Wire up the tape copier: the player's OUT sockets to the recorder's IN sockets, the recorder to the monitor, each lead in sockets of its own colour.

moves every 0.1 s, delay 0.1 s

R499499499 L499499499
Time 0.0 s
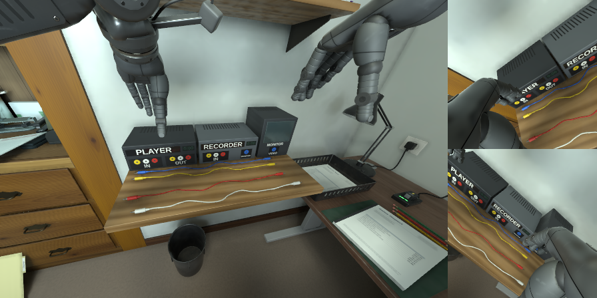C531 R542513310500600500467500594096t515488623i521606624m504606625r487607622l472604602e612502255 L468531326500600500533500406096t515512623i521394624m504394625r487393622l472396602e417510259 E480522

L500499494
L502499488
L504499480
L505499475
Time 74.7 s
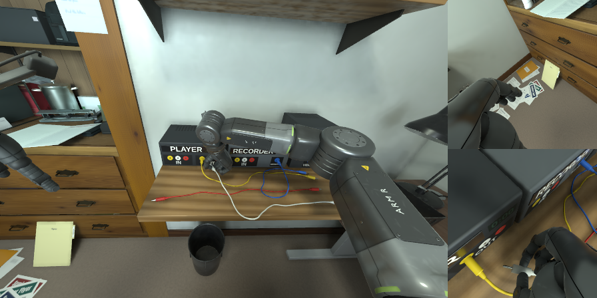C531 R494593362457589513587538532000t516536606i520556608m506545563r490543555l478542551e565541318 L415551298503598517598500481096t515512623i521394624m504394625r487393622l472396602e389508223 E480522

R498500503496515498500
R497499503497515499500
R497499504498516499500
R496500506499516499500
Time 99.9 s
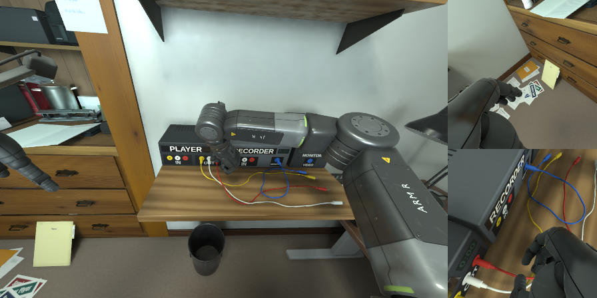C531 R503579354462583540592538509006t518532607i518562608m507543574r490540566l479539559e571531314 L415551298504598517598500481096t515512623i521394624m504394625r487393622l472396602e389508223 E480522

R521465459500488500500t500497500i500503500e534475480
R536470468501485500500t499491500i499508500e548485476
R548476478501482500500t499487500i499513499
R555481488500481500500t498487503i498516504
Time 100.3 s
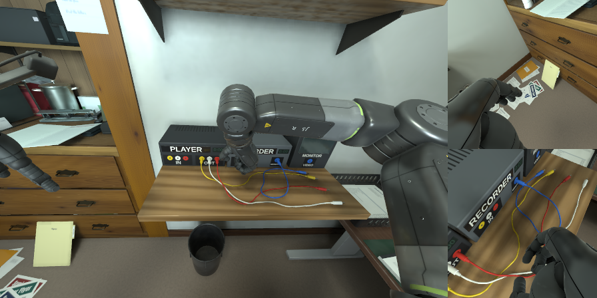C531 R515566341454583533588538528018t517524607i517570608m507543574r490540566l479539560e590525305 L415551298504598517598500481096t515512623i521394624m504394625r487393622l472396602e390508223 E480522

R555484493500482500500t497484511i498517513
R544489495501485500500t499485515i499515516
R532491496501489500500t501487513
R516495497i500503504
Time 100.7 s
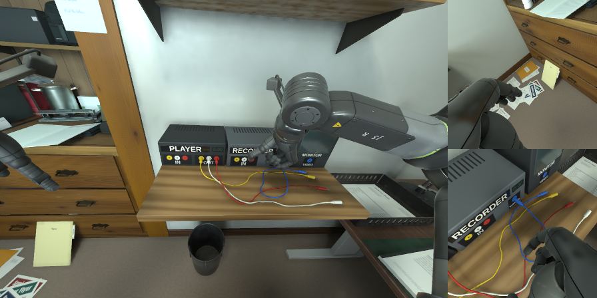C531 R533562338448582523580538547047t515505622i515591624m507543574r490540566l479539560e609533294 L415550298503598517598500481096t515512623i521394624m504394625r487393622l472396602e389508223 E480522

hold
R499499499500500500500t499500501
Rt500499500
Rt499500500
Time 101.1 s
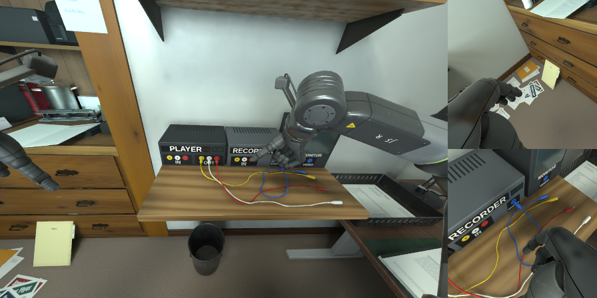C531 R535561338447582522579538548050t516503625i515591625m507543574r490540566l479539560e611534293 L415551298503598517598500481096t515512623i521394624m504394625r487393622l472396602e389508223 E480522

B500499498
B501497490
B502493480
B503489468
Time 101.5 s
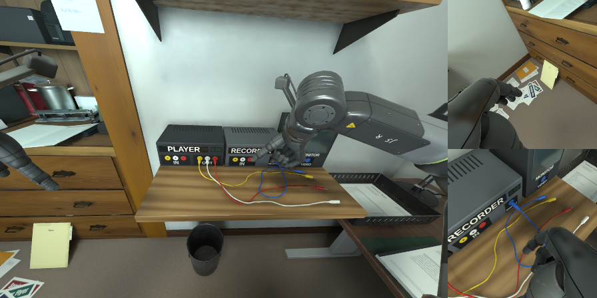C531 R535561338448582522579538547050t515502625i515591625m507543574r490540566l479539560e611534293 L415551298504598517598500481096t515512623i521394624m504394625r487393622l472396602e390508223 E480522

B503486458
B503483448
B504479440
B505477433
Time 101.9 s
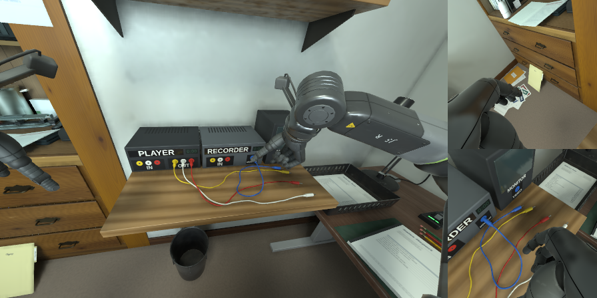C531 R535561338448582522580538547050t515502625i515591625m507543574r490540566l479539560e611534293 L415551298504598517598500481096t515512623i521394624m504394625r487393622l472396602e390508223 E480522

B505475426
B505473421
B505472417
B505472416
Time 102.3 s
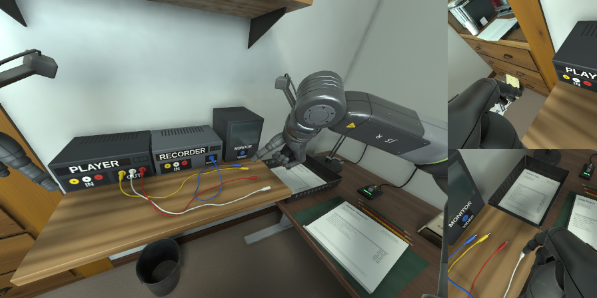C531 R535561338448582522579538547050t515502625i515591625m507543574r490540566l479539560e607534295 L415551298504598517598500481096t515512623i521394624m504394625r487393622l472396602e388508218 E480522

B505472416
B506472418
B505473422
B505474424
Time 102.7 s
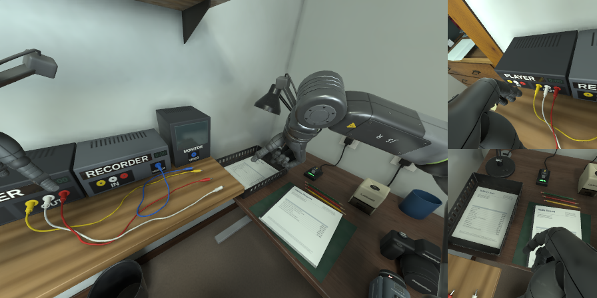C531 R535561338447582522579538547050t515502625i515591625m507543574r490540566l479539560e611534293 L415551298503598517598500481096t515512623i521394624m504394625r487393622l472396602e389507223 E480522

B505476430
B505479437
B504482447
R498498498 B503485456
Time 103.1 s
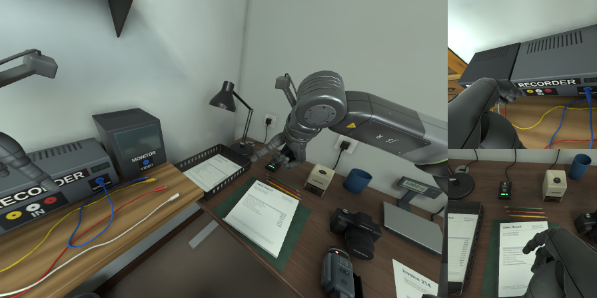C531 R534561338447582522579538547050t515502625i515591625m507543574r490540566l479539560e610534292 L415550298503599517598500481096t515512623i521394624m504394625r487393622l472396602e389507222 E480522

B502489466
B501492477
B501496488
hold
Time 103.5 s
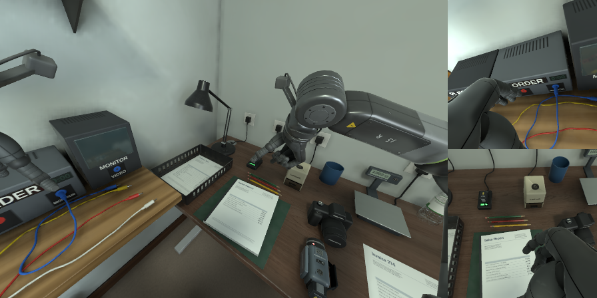C531 R534561338447582522579538547050t515502625i515591625m507543574r490540566l479539560e610534293 L415551298503598517598500482096t515512623i521394624m504394625r487393622l472396602e388508222 E480522

hold
hold
hold
hold
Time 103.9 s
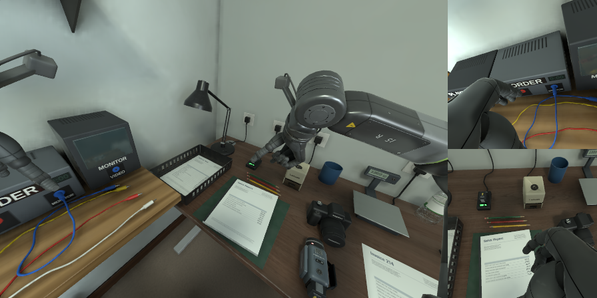C531 R535561338447582522579538547050t515502625i515591625m507543574r490540566l479539560e611534293 L415551298503598517598500481096t515512623i521394624m504394625r487393622l472396602e389508223 E480522

E503500
E520500
E549500
E584500
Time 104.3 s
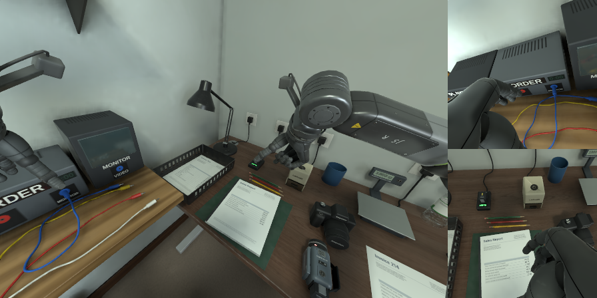C531 R542561335449582525582538542050t515502625i515591625m507543574r490540566l479539560e615534286 L420551303505598517597500475096t515512623i521394624m504394625r487393622l472396602e389507230 E484522

E615500
E633500
E637500
E625500
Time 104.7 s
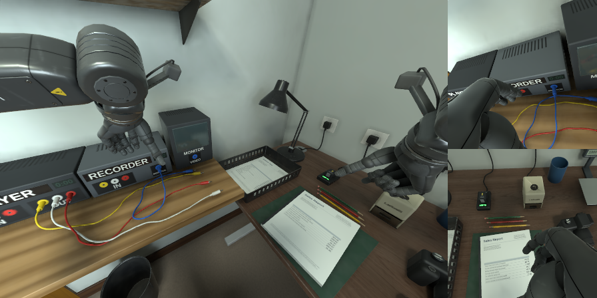C532 R584561308464582544592538504050t515502625i515591625m507543574r490540566l479539560e630534233 L459551330511598513578500437096t515512623i521394624m504394625r487393622l472396602e401507276 E509522

E597500
E560500
hold
hold
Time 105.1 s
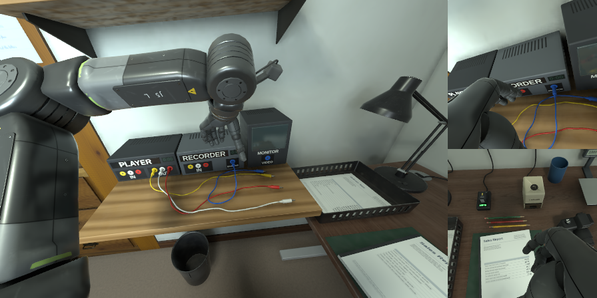C530 R610562269484582555587538468050t515502625i515591625m507543574r490540566l479539560e623535182 L503551337515598508547500412096t515512623i521394624m504394625r487393622l472396602e429508310 E532522

hold
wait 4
Li499500500m500507500r500502500
Li497500500m500533494r500520501l501508504
Li495500500m501555473r501552487l503537506
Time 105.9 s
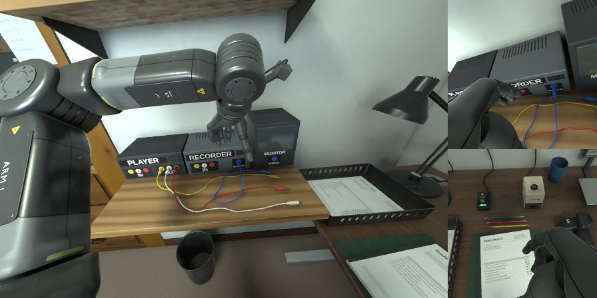C530 R610562268485582555586538467050t515502625i515591625m507543574r490540566l479539560e622535180 L505551337516598508546500411096t515512623i520394624m504399625r488395622l472396602e430508311 E533522

Lm502550457r502562457l507561486
Li497500500m502526461r502540448l506552460
Lm501508479r502513462l504525456
Lr501501488l500503475
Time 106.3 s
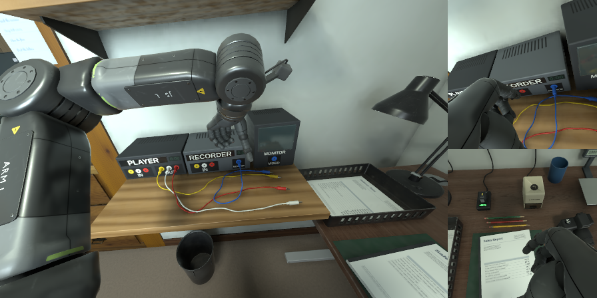C530 R610562268485582555586538467050t515502625i515591625m507543574r490540566l479539560e622535180 L505551337516598508546500411071t515512623i516395624m506456581r490460575l479461578e430508311 E533522

Lm500500495r500500498l501500492
Lt500498501i500507502m500500496r500499497l500500495
L501502500500501500500t500492501i500512501l500500496
L503505501500503499500t500488501i500515498
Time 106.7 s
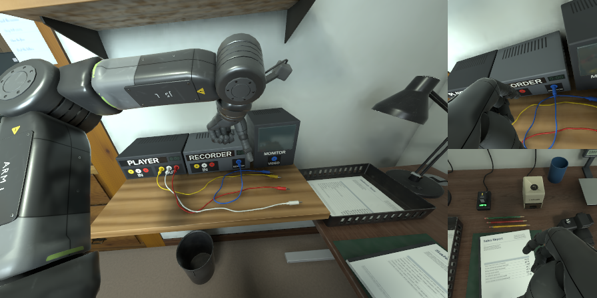C530 R610562268485582555586538467050t515502625i515591625m507543574r490540566l479539560e622535180 L505551337516598508546500411070t515512623i515396624m506456575r490460569l479461562e430508311 E533522

L505508501500504499500t500487501i500511494r500500499
L506509501500505498500i500511487
L508512502500506498500i501512485
L509514503501507498500t500499497i501511489
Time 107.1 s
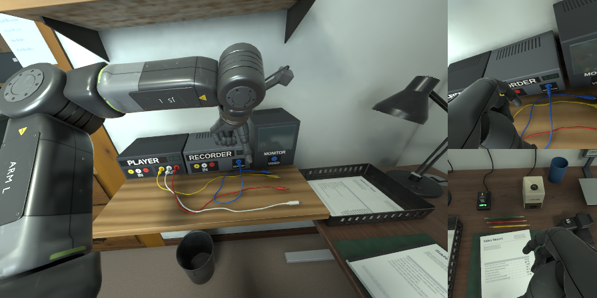C530 R610562268485582555586538467050t515502625i515591625m507543574r490540566l479539560e622535180 L507554338517598507542499409045t515497626i515416618m506457574r490460566l478461560e430510313 E533522

L511516503501508498500t500495493i501510495
L512517503501508498500t500490485i501509499
L512518503500509498500t500489484i501512500
L512518503500509498500t501490488i501505500
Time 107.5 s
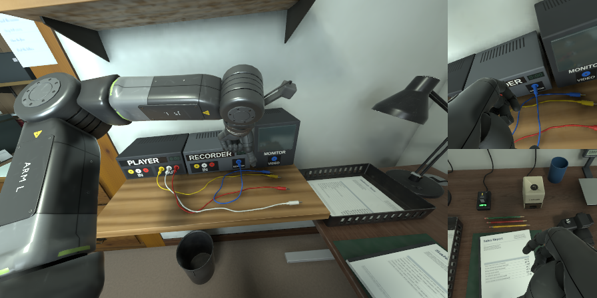C530 R610562268485582555586538467050t515502625i515591625m507543574r490540566l479539560e622535180 L513562340521598506530499405028t516488614i517431608m506457574r490460566l478461560e431514316 E533522

L512517503500509497500t501490495i501505500
L512517504501509497500t501489499
L511518504501508497500t501490500e502508505
L511517503500508498500t501491500
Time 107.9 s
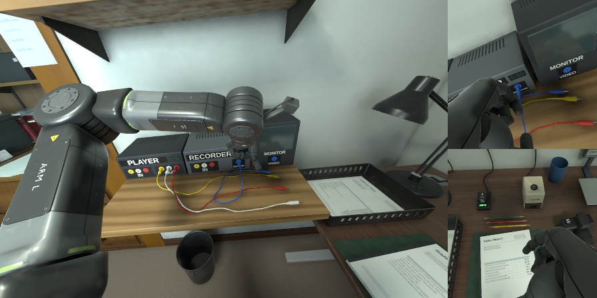C530 R610562268485582555586538467050t515502625i515591625m507543574r490540566l479539560e622535180 L518570341524597503518499402012t517475607i518438608m506457574r490460566l478461560e432518319 E533522

L512517503500509498500t500498498i500506497m500500499r500500499l500500499
L513517503501509498500t500502500i500501500m500499500r500501500l501500500
L512518504501509497500t500499500i500499501
L512517503500508497500t500497499i500502499r499500500
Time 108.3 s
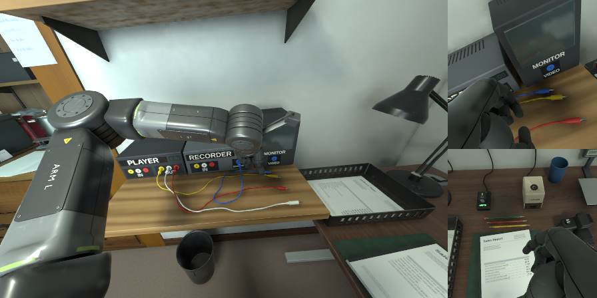C530 R610562268485582555586538467050t515502625i515591625m507543574r490540566l479539560e622535180 L523576343527596500507499400007t517471606i518441606m506457574r490460566l479461559e433521321 E533522

L512518504500508497500t501488495i502511494m500500497r500500498l500500498
L512517503501509498500t500499500i500501500m500501500r500499500l499500500
L512517503501509498500i499495503m500500501r500500501l500500501
L512517504500508498500m500500502l500500501
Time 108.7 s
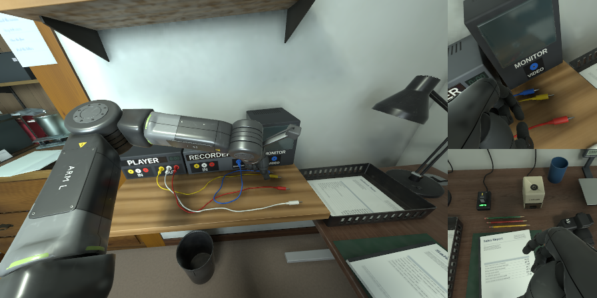C530 R610562268485582555586538467050t515502625i515591625m507543574r490540566l479539560e622535180 L528584344530595497495499400000t518463604i519446604m506456572r490460565l479461559e434526323 E533522

L511516504500508497500i499496501
L510514503500507498500
L508512502501506498500
L507510501501505498500e503503502
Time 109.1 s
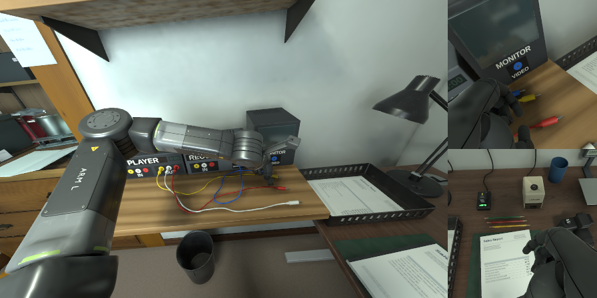C530 R610561268485582555586538467050t515502625i515591625m507543574r490540566l479539560e622535180 L534591346532595494482499402005t517468606i518438608m506456574r490460566l478461560e436531326 E533522

L505508501500504498500e504502501
L504504501500503499500e503502501
Le500505502
L500499500
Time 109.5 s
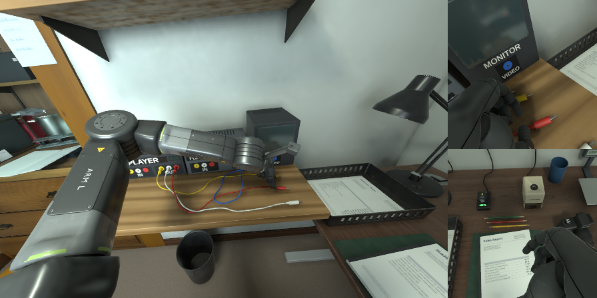C530 R610561267485582555586538467050t515502625i515591625m507543574r490540566l479539560e622534180 L536594346533594492477500403005t517468606i518438608m506456574r490460566l478461560e437532326 E533522

hold
hold
hold
L508505497500501500500
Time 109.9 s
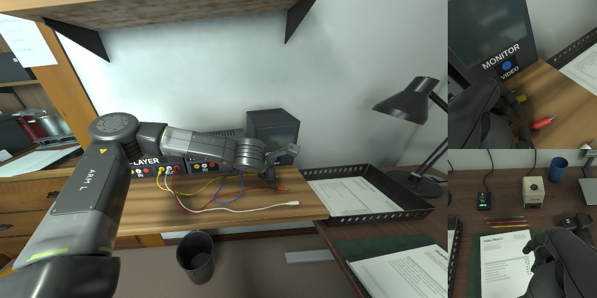C530 R610562268485582555586538467050t515502625i515591625m507543574r490540566l479539560e622535180 L537595347533594492477500403005t517468606i518438608m506456574r490460566l478461560e437533327 E533522

L515510495
L515515495500501500500
L509515496500501500500
L503514497
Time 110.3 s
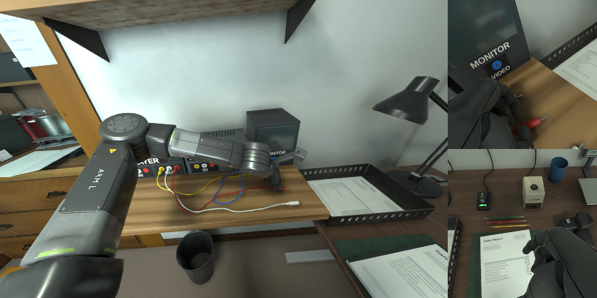C530 R610562268485582555586538467050t515502625i515591625m507543574r490540566l479539560e622535180 L541599345533594492476500403005t517468606i518438608m506456574r490460566l478461560e442535328 E533522

L500511499
hold
L499502500
Lt500498500i500503500
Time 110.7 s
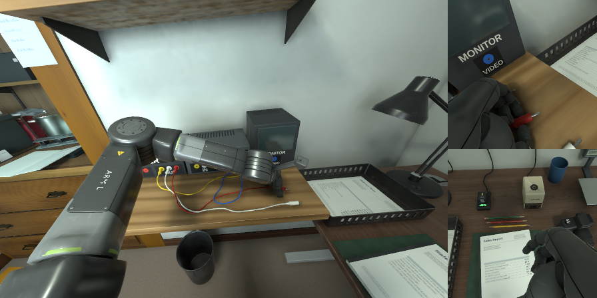C530 R610562268485582555586538467050t515502625i515591625m507543574r490540566l479539560e622535180 L542603345533594492475500403005t517468606i518438608m506456574r490460566l478461560e444537329 E533522

Lt500496500i500505500
hold
Li501505500
Lt500501500i500501499
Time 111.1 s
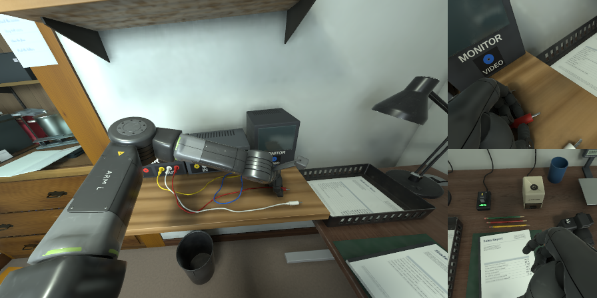C530 R610562268485582555586538467050t515502625i515591625m507543574r490540566l479539560e622535180 L542603345533594492475500403001t518465606i518441608m506457574r490460566l478461560e444537329 E533522

Lt501497498i501504497m500500498r500499498l501499498
Lt501493496i501507496m500500497r500500497
Lm500500497r500500497l501500497
Lt500492497i501508497m500500497r500500497l501500497
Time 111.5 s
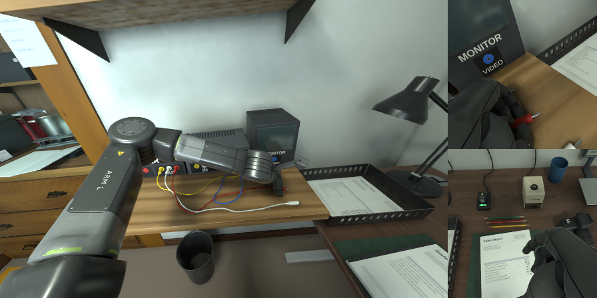C530 R610562268485582555586538467050t515502625i515591625m507543574r490540566l479539560e622535180 L542604345533594492475500403000t518465605i519443607m506456572r490460564l479460558e444537329 E533522

Lm500500497r500500497
Lm500500497r500500497l500500498
Lt501492497m500500497r500500497l500500498
hold
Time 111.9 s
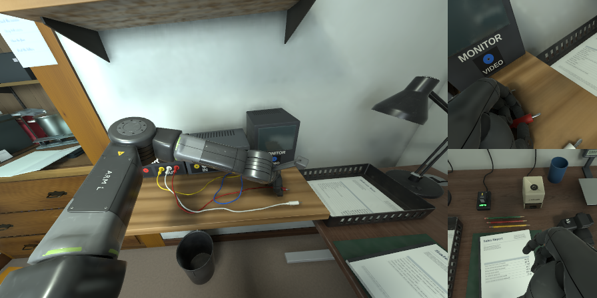C530 R610562268485582555586538467050t515502625i515591625m507543574r490540566l479539560e622535180 L542604345533594492475500403000t518464605i519443607m506456568r490460560l479460555e444537329 E533522

Lm500500497r500499497l500499498
L499498499t502488494i503512494m500500497l500499498
L499494499t502485492i503514492e500495499
L498486498499498499500t502484491i503515491m500499498r500499499l500499499e498491497
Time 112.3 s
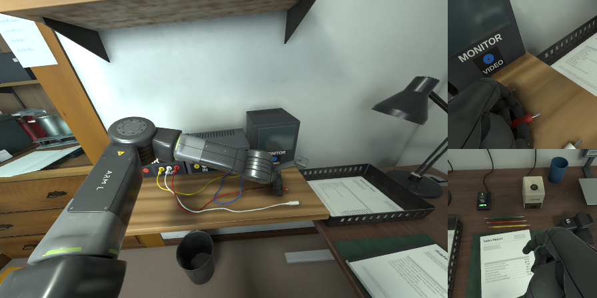C530 R610562268485582555586538467050t515502625i515591625m507543574r490540566l479539560e622535180 L542603345533594492475500403000t518464605i519444607m506456564r490459557l478459552e444537329 E533522

L498478497499494499500t501488494i502511494l500499499e499487496
L494476495498490499500t501493497i502507497m500499498r500499499l500499499e498488496
L487481493497487499500m500499499r499499499e495490496
L480485493496484498500r499499499e490492496
